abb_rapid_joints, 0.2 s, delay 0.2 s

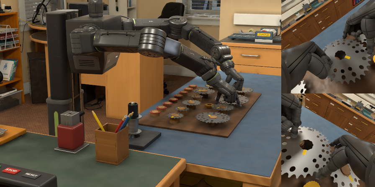R joints 96 21 -119 83 56 -44 101, 639 -38 36, 5 29 -96, 98 -18 0, 59, tips 11 -9 104, 12 88 104, 6 37 63, -8 34 55, -18 33 50. L joints 93 26 -112 70 101 -31 24, 653 64 52, -11 -25 -96, -92 39 0, 0, tips 18 -37 68, 14 -41 105, 5 -37 62, -9 -34 56, -19 -32 50. Torso joints 707. Base. Camera 715 -1845 557, -24 94 -26, 97 24 -1
T_ROB_R: MoveAbsJ [95.9,20.5,-118.6,82.7,56.0,-43.9,101.4], vmax, fine, tool0;
T_ROB_R: g_MoveTo 58.6;
T_ROB_R: Set_thumb [11.2,-9.0,103.5];
T_ROB_R: Set_index [11.8,87.8,104.1];
T_ROB_R: Set_middle [5.5,36.7,62.5];
T_ROB_R: Set_ring [-8.0,34.2,55.4];
T_ROB_R: Set_little [-18.0,32.8,49.9];
T_ROB_L: MoveAbsJ [92.7,26.1,-112.2,70.1,100.6,-31.2,23.7], vmax, fine, tool0;
T_ROB_L: g_MoveTo 0.0;
T_ROB_L: Set_thumb [17.7,-37.4,67.8];
T_ROB_L: Set_index [14.2,-41.4,105.0];
T_ROB_L: Set_middle [4.8,-37.0,62.2];
T_ROB_L: Set_ring [-8.7,-33.6,55.8];
T_ROB_L: Set_little [-18.8,-32.3,50.3];
Set_torso [706.8];
Set_base [0.0,0.0,0.0];

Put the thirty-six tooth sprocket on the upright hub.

T_ROB_R: MoveAbsJ [95.2,18.1,-117.8,80.9,56.3,-44.7,101.6], vmax, fine, tool0;
T_ROB_R: g_MoveTo 57.7;
T_ROB_R: Set_thumb [12.3,-8.7,103.7];
T_ROB_R: Set_index [12.9,86.8,104.6];
T_ROB_R: Set_middle [5.5,36.7,62.6];
T_ROB_R: Set_ring [-8.1,34.1,54.6];
T_ROB_R: Set_little [-17.9,32.8,49.9];
T_ROB_L: MoveAbsJ [92.1,27.9,-111.3,70.4,101.4,-31.7,21.4], vmax, fine, tool0;
T_ROB_L: Set_thumb [18.2,-37.3,67.1];
T_ROB_L: Set_index [14.2,-42.8,105.1];
T_ROB_L: Set_middle [4.8,-37.0,62.1];
T_ROB_L: Set_ring [-8.5,-33.4,56.3];
T_ROB_L: Set_little [-18.5,-31.9,51.0];
